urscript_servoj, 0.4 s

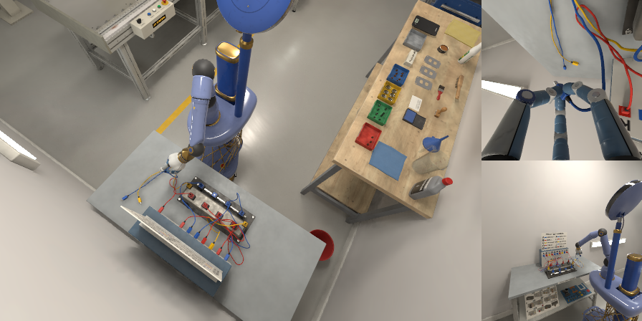R joints -49 13 -20 120 -54 49 28, 504 70 218, 49 -49 -72, 75 66 7, 5, tips 0 -7 144, 12 4 146, -12 4 146. Torso joints 558. Base. Camera 665 532 1315, -35 -15 -92, -54 84 7
servoj([-0.8609, 0.2319, -0.3572, 2.0899, -0.9412, 0.8484, 0.4867])
rq_move(245)
set_thumb([0.000, -0.007, 0.144])
set_index([0.012, 0.004, 0.146])
set_middle([-0.012, 0.004, 0.146])
set_torso([0.558])
set_base([0.000, 0.000, 0.0000])

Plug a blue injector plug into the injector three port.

servoj([-1.0173, 0.2608, -0.2995, 2.0474, -0.8111, 1.0177, 1.0299])
rq_move(227)
set_thumb([0.000, 0.009, 0.133])
set_index([-0.017, -0.009, 0.125])
set_middle([0.017, -0.009, 0.125])
